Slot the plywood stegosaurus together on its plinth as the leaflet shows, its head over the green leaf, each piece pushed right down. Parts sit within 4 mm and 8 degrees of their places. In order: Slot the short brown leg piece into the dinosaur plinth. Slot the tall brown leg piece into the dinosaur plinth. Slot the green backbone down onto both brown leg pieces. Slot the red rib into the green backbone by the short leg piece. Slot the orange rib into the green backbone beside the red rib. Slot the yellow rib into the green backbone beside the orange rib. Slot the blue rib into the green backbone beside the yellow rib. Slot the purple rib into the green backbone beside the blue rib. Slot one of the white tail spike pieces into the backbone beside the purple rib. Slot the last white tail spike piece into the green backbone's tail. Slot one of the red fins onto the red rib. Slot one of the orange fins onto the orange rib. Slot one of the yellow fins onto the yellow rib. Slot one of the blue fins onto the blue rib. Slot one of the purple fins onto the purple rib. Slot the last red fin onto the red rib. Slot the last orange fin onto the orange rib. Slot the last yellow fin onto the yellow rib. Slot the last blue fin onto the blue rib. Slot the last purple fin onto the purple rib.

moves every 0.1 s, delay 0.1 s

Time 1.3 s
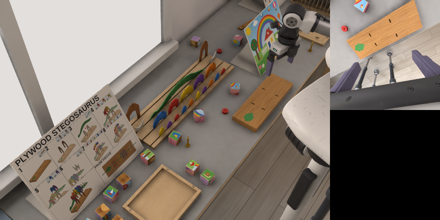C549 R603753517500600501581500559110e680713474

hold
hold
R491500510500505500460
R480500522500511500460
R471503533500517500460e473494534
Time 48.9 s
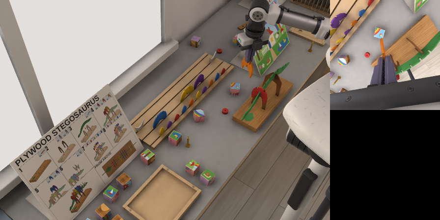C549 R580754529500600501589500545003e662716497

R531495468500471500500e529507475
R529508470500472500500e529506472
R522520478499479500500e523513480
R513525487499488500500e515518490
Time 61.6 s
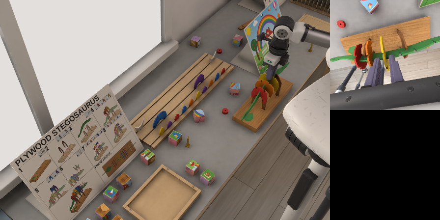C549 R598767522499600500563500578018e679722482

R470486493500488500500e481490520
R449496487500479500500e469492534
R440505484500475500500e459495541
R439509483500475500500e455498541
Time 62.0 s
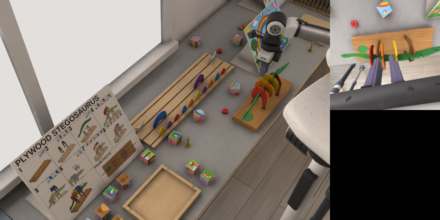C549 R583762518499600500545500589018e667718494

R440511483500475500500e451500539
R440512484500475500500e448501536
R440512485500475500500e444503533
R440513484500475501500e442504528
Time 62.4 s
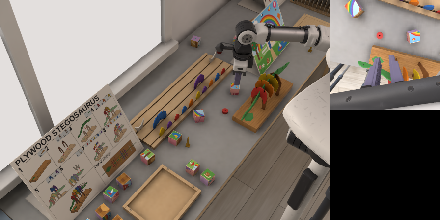C549 R557767511500600500510500600018e644719510

R440514484500475501500e440507524
R441514484500475501500e439508519
R441514484500475500500e438508514
R441514485500476500500e436509509
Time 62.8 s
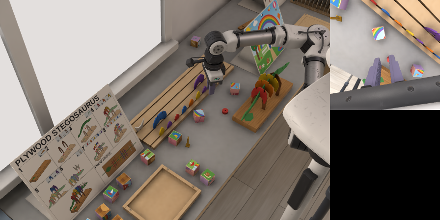C549 R528774504501600500468501595018e617721518

R440515485500476501500e438512505
R441516485500475501500e439513500
R441517485500475501500e439513495
R444517486500477501500e445513492
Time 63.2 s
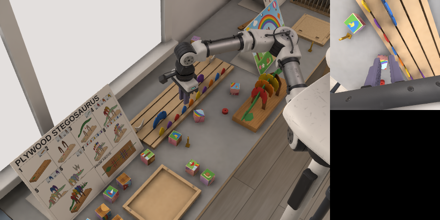C549 R506780498501600500440501580018e590726519

R455516489500482501500
R469512493501487501500
R484506497
hold
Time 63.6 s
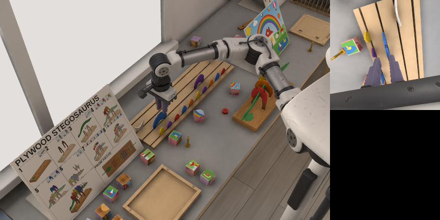C549 R489786493501600500422501563018e576731516

R500500501500500500500
hold
hold
R501507501
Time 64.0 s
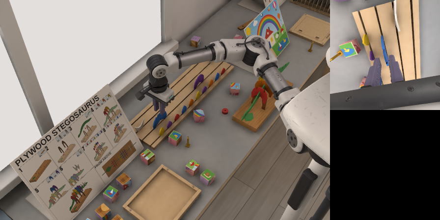C549 R488786493501600500422501562018e576731516

R501513501500500501500
R500514500
R500510499
hold
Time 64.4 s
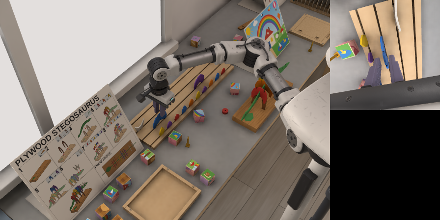C549 R489791493500600500422500562018e576734516

R500501500
R500500501500500500482
hold
hold
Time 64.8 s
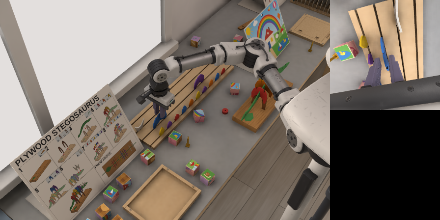C549 R489791494500600500422500562010e576734516

hold
hold
hold
R500489500e501492499
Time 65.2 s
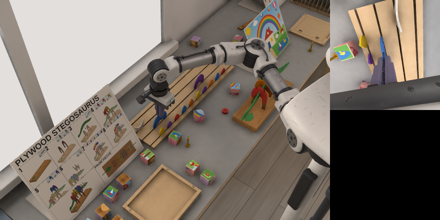C549 R489791494500600500422500562003e576734516

R503478501500501500500e504486499
R519469506500507500500e519482503
R537468512500515500500e536481507
R548469515500519500500e549481508
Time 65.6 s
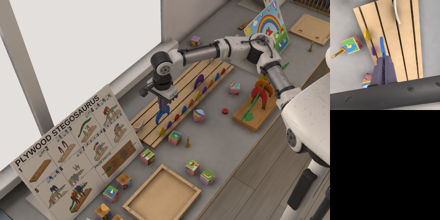C549 R496780496500600500429499571003e585727518

R551472515500520500500e553484506
R552476516499520499500e553484502
R553478517499521499500
R554479517500521499500
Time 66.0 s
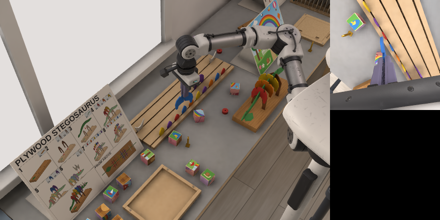C549 R518769503499600500453500588003e608720519

R554480517500521500500e556489492
R554480517499522500500e556490488
R555480517499522499500e555491484
R555481517500521499500e552493481
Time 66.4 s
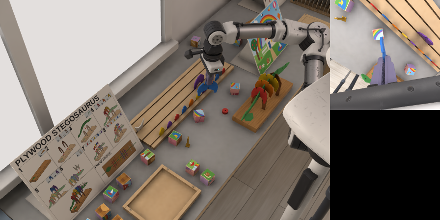C549 R542760510499600500483500599003e632716514

R554481516500521499500e552492477
R554482516500522500500e548495475
R554482517500522500500e545497473
R554483518500521499500e542496471
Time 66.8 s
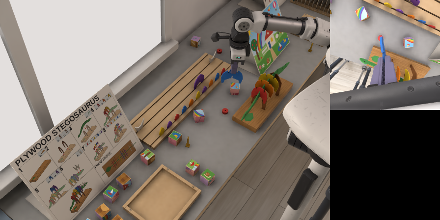C549 R565752517499600501515500599003e653714503

R554483518500521499500e539496469
R555486517500522499500e537499468
R555493517500522500500e534502468
R551509516500520500500e531509471
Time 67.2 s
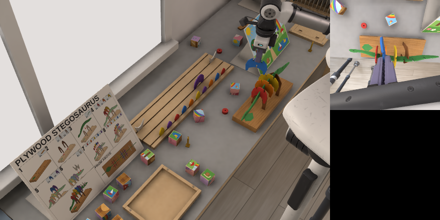C549 R589747524499600501545500589003e669714489

R544524514500517500500e527516476
R531531509500512499500e520518484
R519528505500508499500e513514490
R509517503
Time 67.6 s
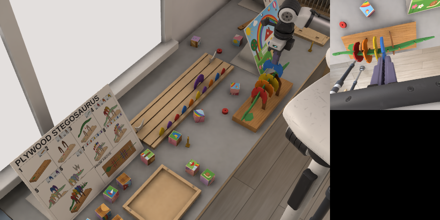C549 R603758528500600501562500579003e678721482

hold
R500501500
hold
hold
R500502500500501501500
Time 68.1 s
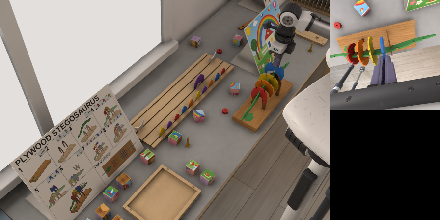C549 R604759529500600501562499578003e679721481

R500505500499501501500
R500506500
R499506500
R500505500
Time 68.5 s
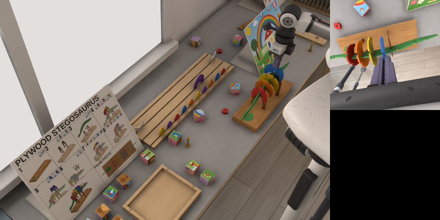C549 R604762529499600500563501578003e679723481

R500505500
R500506500
R500506500
R500506500
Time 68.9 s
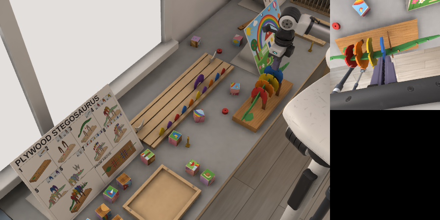C549 R604764529499600500563501578003e679724482

R500506499
R500506499
R500505500
R500505501
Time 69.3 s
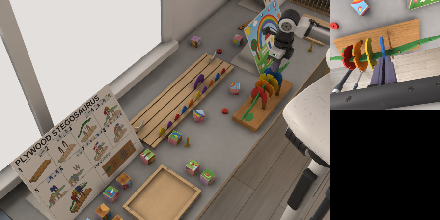C549 R604767528499600500563501578003e680726482

R500506500
R500506500
Re501497498
hold
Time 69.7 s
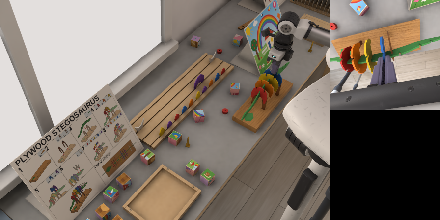C549 R604768528499600500563501578003e680726481

hold
hold
R500500500
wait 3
R500500500500500500515
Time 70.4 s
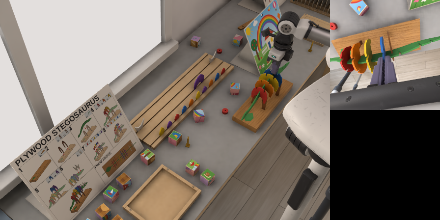C549 R604768528499600500563501578003e680726481

hold
hold
hold
R500497500
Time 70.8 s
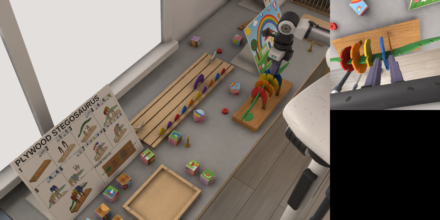C549 R604768528499600500563501578018e680726481

R500487500
R494479502500496500500
R475484507500484500500
R456495511500473500500e469497537
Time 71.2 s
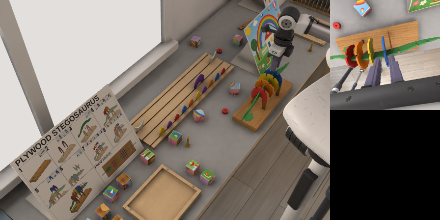C549 R599762530499600500555501583018e676723485

R448506512500468500500e463501541
R448512512500468500500e461507540
R448516512500468500500e460510537
R448518512501468500500e458512534
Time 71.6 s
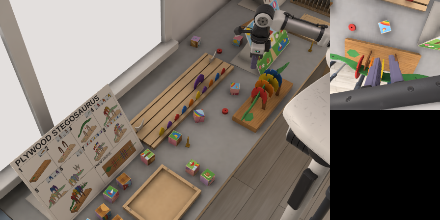C549 R577766535500600499511501599018e660725503

R448519513501468500500e456513531
R448519513501467501500e455512527
R448520513500467501500e453512524
R449521512500468500500e452513521
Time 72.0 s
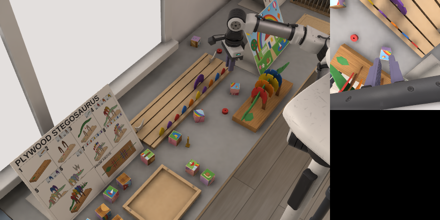C549 R555774541500600499463501593018e640731515

R449522512501468500500e453512517
R451522512501470501500
R460520511501475501500
R472516508501482501500
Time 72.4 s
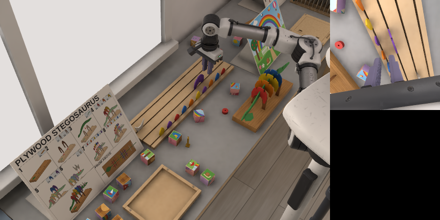C549 R535784545501600499427501569018e621736521

R486509504501491500500
hold
hold
hold
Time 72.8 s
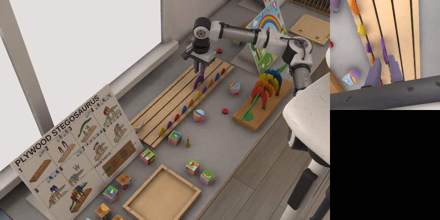C549 R531786546501600500422501563018e617737522

hold
R501507500500500501500
R501513500
R501514500
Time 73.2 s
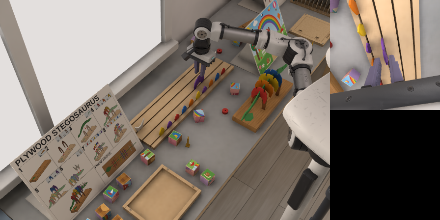C549 R531789546500600500422500563018e618739522

R500510500
hold
R500502499
R500500499500500500482
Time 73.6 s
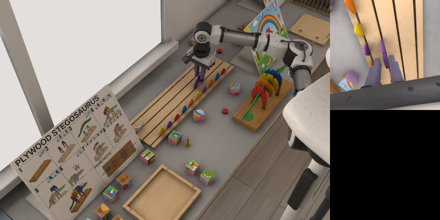C549 R531791546500600500422500563018e618741522

R500500500
hold
hold
hold
hold
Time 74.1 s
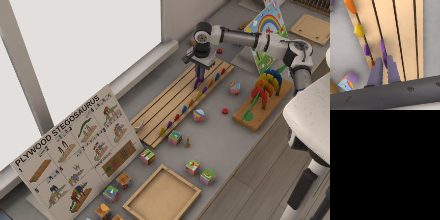C549 R531791546500600500422500563003e618741522

hold
hold
R500489500e501490499
R503478501500502500500
R518467502500510500500
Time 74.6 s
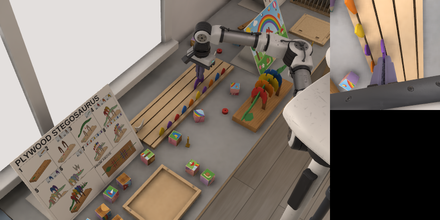C549 R531788546500600500422500563003e618738521

R535463502500519500500
R546463502500526500500e540481489
R550466499499529500500e542481486
R551468496499529500500e544481482
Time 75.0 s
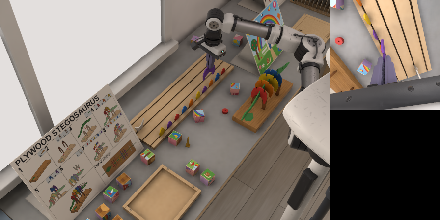C549 R547773547500600501444499583003e634730517

R551470494500529500500e542483480
R552471492500530499500e542484477
R552471490499531499500e540483474
R552472489499531500500e539483471
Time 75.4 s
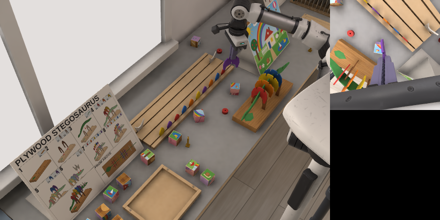C549 R569760544500600501485499599003e652723507

R552473489500531500500e538484468
R552478489500530500500e537486465
R552486488499530500500e535490464
R551502489499530500500
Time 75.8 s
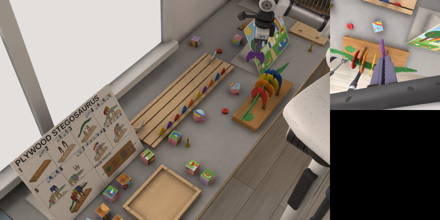C549 R591750539499600501530499595003e668717492

R547518491499528499500
R533528494500519499500
R518528497500510500500e515512485
R507518499500505500500
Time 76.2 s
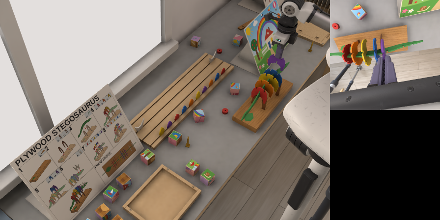C549 R608758535500600501561499579003e679722481

hold
R500501500
hold
hold
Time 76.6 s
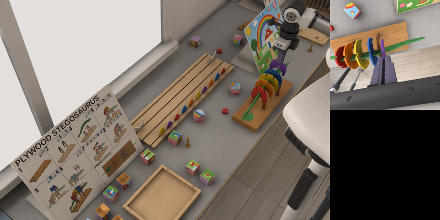C549 R609761535500600501563500578003e679722481

R500502500
R500504500499500501500
R500506500
R500506500
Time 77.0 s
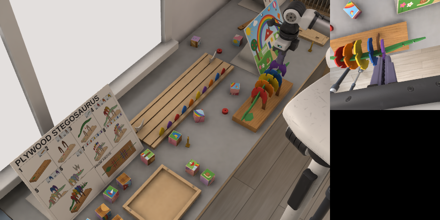C549 R609762535499600500563501578003e680724481

R500506500
R500506500
R500506500
R500505500
